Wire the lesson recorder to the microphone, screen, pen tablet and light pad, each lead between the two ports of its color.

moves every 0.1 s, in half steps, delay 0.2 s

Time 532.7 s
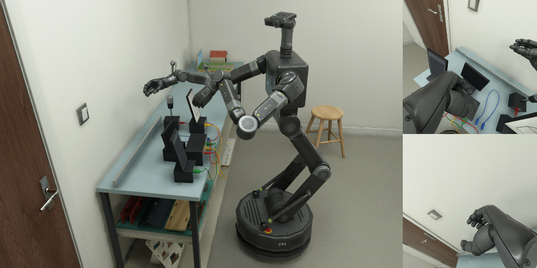C528 R418673707464526411407500538041t515518624i521575626m504575625r487576622l472578609e527687772 L484683683477572565575471559010t515472625i515435625m506456575r490460566l479461560e542686609

B519564478
B518561479
B517560480
B516557481
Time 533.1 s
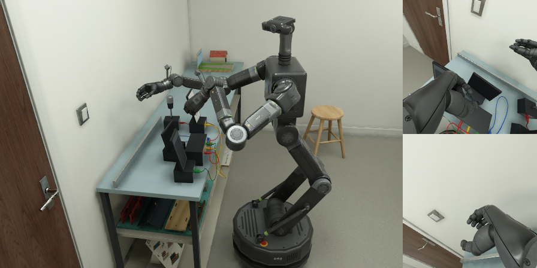C528 R411673691458526413410500544041t515518624i521575626m504575625r487576622l472578609e523687749 L475683664481572567579470554010t515472625i515435625m506456575r490460566l479461560e528686586

B515554482
B515551483
B514548484
B513544485
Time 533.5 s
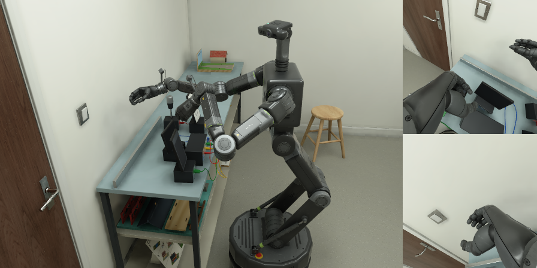C528 R403673678453526416413500549041t515518624i521575626m504575625r487576622l472578609e519687730 L466683647485572568581470550010t515472625i515435625m506456575r490460566l479461560e514686567

B511540486
B510537487
B509533489
B508529490
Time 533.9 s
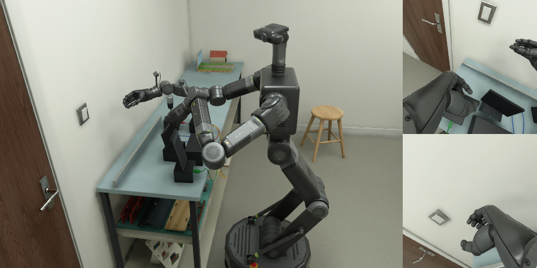C528 R397673670450526417415500552041t515518624i521575626m504575625r487576622l472578609e516687719 L459683637488572568583470547010t515472625i515435625m506456575r490460566l479461560e506686556

B507525492
B506520493
B505515495
B503511496
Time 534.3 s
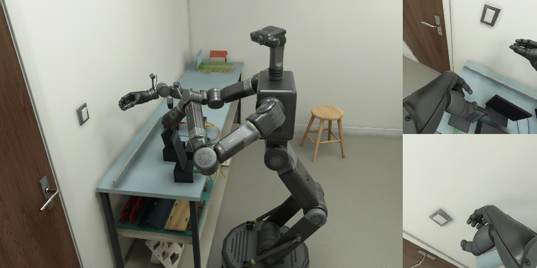C528 R393673664448526419416500554041t515518624i521575626m504575625r487576622l472578609e513687709 L454683628489572568585470544010t515472625i515435625m506456575r490460566l479461560e498686546

B501506498
hold
hold
hold
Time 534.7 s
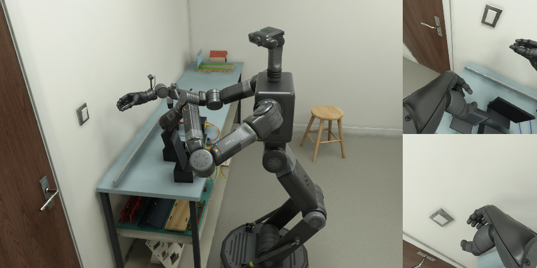C528 R392673662447526419417500555041t515518624i521575626m504575625r487576622l472578609e511687705 L452683626490572568585470543010t515472625i515435625m506456575r490460566l479461560e494686542

hold
hold
hold
hold
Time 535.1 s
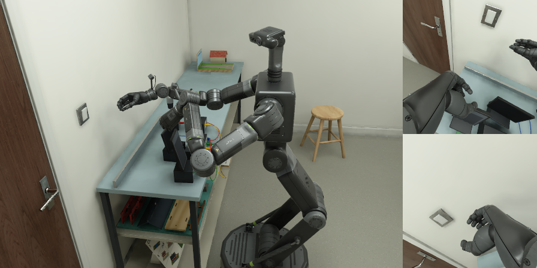C528 R392673663447526419417500555041t515518624i521575626m504575625r487576622l472578609e511687705 L452683627490572568585471544010t515472625i515435625m506456575r490460566l479461560e495686542

hold
hold
R515504507507496497500
R526514513514494492500
R541522522519490487500
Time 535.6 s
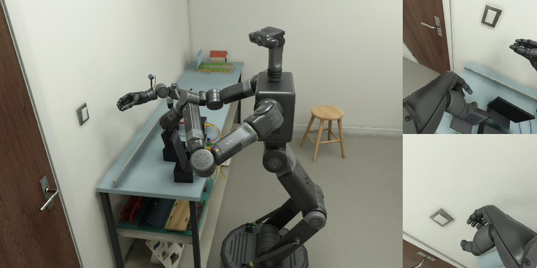C528 R392673662447526419417500555041t515518624i521575626m504575625r487576622l472578609e511687705 L452683626490572568585470544010t515472625i515435625m506456575r490460566l479461560e495686542

R550528524523486484500
R556532527528486483500
R554532527528486483500
R554532527528484483500
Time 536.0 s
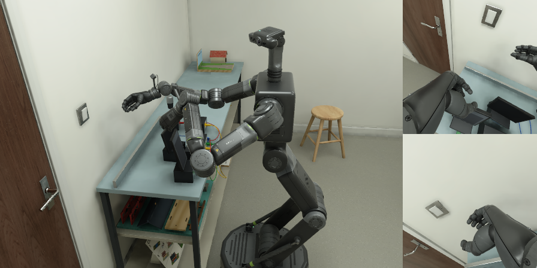C528 R399678666455540420413500549041t515518624i521575626m504575625r487576622l472578609e514688712 L452683626490572568585470544010t515472625i515435625m506456575r490460566l479461560e495686542

R552532524528484483500
R552532524528484483500
R552532524528484483500
R554532525528486481500
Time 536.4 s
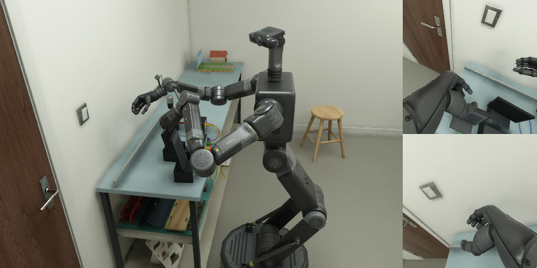C528 R410686671468560426409501541041t515518624i521575626m504575625r487576622l472578609e518687721 L452683626490572568585470544010t515472625i515435625m506456575r490460566l479461560e495686542

R554532525528486481500
R552532524528484483500
R552534524528484483500
R553534522528486483500
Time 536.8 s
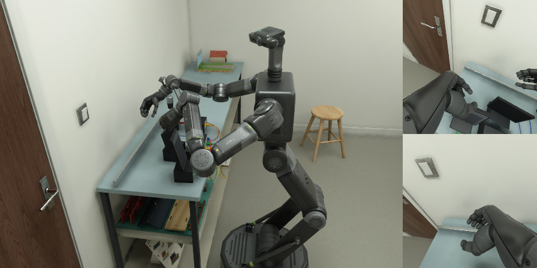C528 R421694677484576438405506532041t515518624i521575626m504575625r487576622l472578609e521685727 L452683626490572568585470544010t515472625i515435625m506456575r490460566l479461560e495686542

R553534521528486483500
R553534522528484483500e510484522
R551532522528484483500
R541526518523488486500
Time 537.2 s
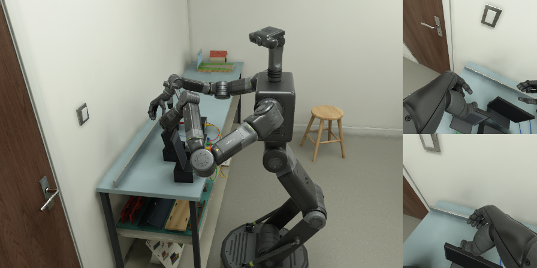C528 R434703683501589455403512523041t515518624i521575626m504575625r487576622l472578609e525683733 L452683626490572568585470544010t515472625i515435625m506456575r490460566l479461560e495687542

R529518510516492491500
R515510505
R508502502503498496500
R502498500500500498500
